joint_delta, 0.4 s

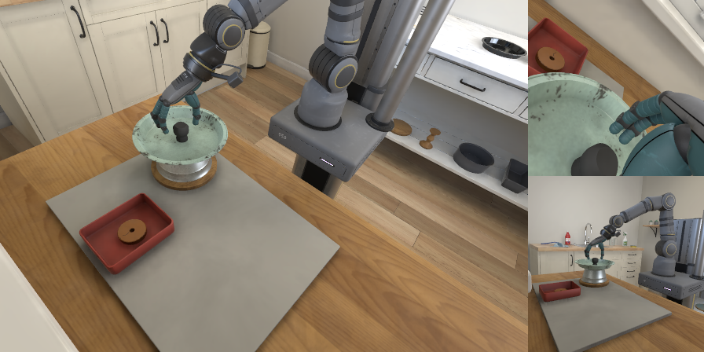R joints 23 2 3 119 -3 22 4, 466 -143 149, -1 0 -100, 93 -38 -1, 55, tips 12 6 104, 18 73 105, 3 73 105. Torso joints 507. Base. Camera 786 279 555, -59 -35 -73, -61 78 12

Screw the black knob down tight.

R503358498538524603476505t500497500i500502500m500503500 B500500500
